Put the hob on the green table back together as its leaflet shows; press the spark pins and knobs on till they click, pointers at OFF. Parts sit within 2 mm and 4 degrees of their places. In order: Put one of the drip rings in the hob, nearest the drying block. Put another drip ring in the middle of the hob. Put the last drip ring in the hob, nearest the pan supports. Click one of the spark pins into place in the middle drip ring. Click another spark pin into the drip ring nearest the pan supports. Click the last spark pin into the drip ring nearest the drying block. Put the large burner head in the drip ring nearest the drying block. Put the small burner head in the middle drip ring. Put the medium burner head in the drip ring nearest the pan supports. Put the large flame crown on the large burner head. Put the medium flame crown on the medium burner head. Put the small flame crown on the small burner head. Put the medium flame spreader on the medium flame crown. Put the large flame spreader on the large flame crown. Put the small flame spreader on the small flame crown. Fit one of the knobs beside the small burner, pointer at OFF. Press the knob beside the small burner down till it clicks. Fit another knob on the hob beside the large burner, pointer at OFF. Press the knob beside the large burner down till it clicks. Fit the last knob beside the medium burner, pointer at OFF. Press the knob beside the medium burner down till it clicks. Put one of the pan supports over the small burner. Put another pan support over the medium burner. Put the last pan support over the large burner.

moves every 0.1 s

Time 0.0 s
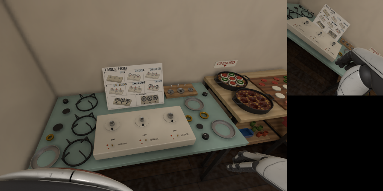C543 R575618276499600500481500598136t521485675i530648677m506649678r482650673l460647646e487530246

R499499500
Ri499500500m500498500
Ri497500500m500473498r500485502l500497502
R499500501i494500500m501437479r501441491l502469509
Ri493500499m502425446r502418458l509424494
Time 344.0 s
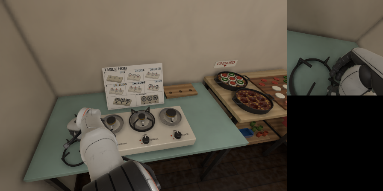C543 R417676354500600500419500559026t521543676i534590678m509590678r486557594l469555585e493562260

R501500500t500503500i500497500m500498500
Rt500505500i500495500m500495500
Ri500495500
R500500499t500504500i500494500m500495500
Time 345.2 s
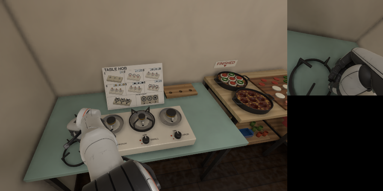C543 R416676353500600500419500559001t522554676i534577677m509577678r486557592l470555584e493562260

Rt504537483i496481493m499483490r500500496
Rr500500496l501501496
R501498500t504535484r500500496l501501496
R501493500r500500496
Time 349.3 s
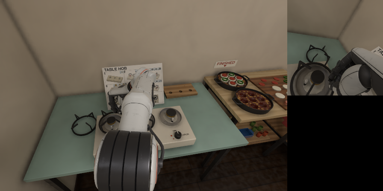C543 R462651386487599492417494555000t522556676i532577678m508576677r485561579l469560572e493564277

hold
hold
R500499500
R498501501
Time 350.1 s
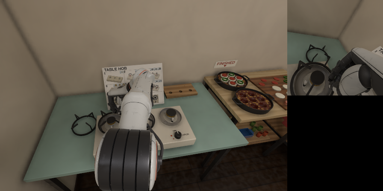C543 R461653386487599492417493555000t522556676i532577678m508576677r485561579l469560572e493564279

R500504500
R500504500
R500504499
R501504499
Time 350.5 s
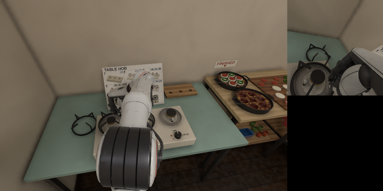C543 R461655387487599492417493555000t522556676i532577678m508576677r485561579l469560572e493564280

R501504499t503534485i496479490m499487494
R501504499
R500502499
hold
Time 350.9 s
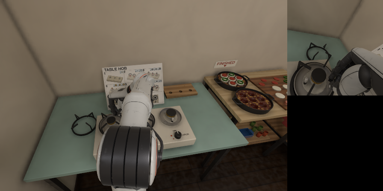C543 R461657387487599492417493555000t521556676i531576678m508576677r485561579l469560572e494564280

hold
R500499500
R499499500
hold
hold
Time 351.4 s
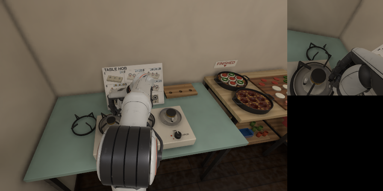C543 R460657387487599492417493555000t521556676i532576678m508576677r485561579l469560572e493564280

hold
R501500499t501517494i499489496m500493497
Rt500499500i500499500m500499500
Ri500501500m500501500
Rt500499500i499501500m500502500
Rt500499500i499502500m500502500
Rt500498500i499503500m500503500
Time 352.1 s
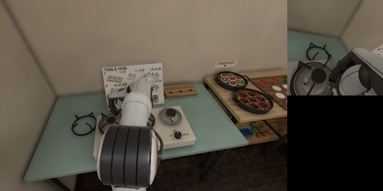C543 R461657387486599492417493555005t521553676i531579678m508578678r485561579l469560572e494564280

Rt500492500i501509500m500509500r500497504l501497503
Rr500498504l500498504
Rt501495500i502506499m501506500r500498509l501497508
Ri501502499r500500506l501499505
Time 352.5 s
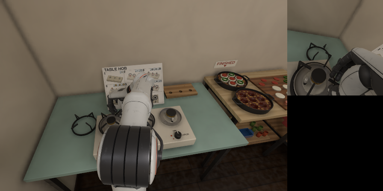C543 R461658387486599492417493555021t521545676i532587678m508587677r486559585l469557577e494565281

Ri501501500r500499503
Rr500500503l501500502
Rl500500502
Rr500500503l500500502
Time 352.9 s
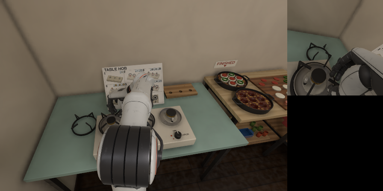C543 R461658387486599492417493555022t521545676i533589678m509588677r486558591l469556582e494565281

Rr500500502l501500502
Rr500499502
Rr500499502l501499502
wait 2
R500492500t500498500i500502500m500502500
R500484500
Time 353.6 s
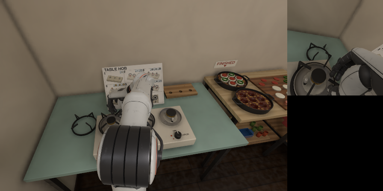C543 R460657387486599492417493555023t521544676i533589678m509589677r486557594l470555585e494564280

R500474499i500501500
R498470499
R484472503501501499500
R468480507501501498500
